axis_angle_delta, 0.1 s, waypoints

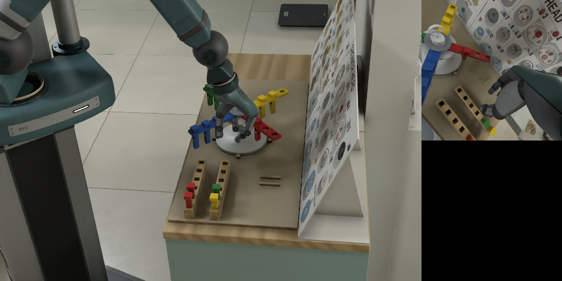R 301 397 161, -15 -33 -93, 44 82 -36, 16, tips 15 25 124, 15 69 126, 7 43 74. Base. Camera 1385 -233 1061, -71 38 -59, 51 86 -6

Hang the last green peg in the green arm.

position: 4.7 -6.5 -2.9; rotation: -0.07 0.13 -0.99 11.3; gripper: 1.7; thumb: 0.0 -0.1 0.0; index: 0.0 0.0 0.0; middle: 0.0 0.0 0.0
base: 0.0 0.0 0.0
